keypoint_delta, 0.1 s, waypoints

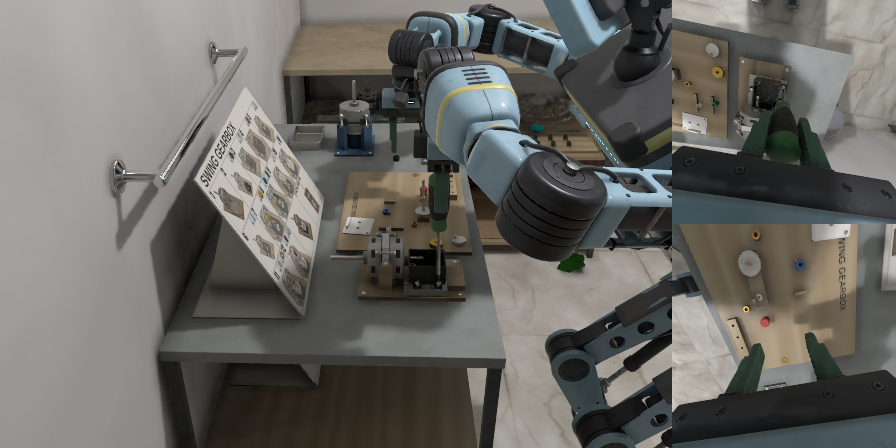R 134 595 1320, 0 100 0, -100 0 7, 52. L 150 524 955, 1 100 -1, -12 -1 -99, 33. Base. Camera 721, -2 51 86, 100 3 0

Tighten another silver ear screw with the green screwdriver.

R500499500499500499499500499 L500500500510500533491500468 B500500500
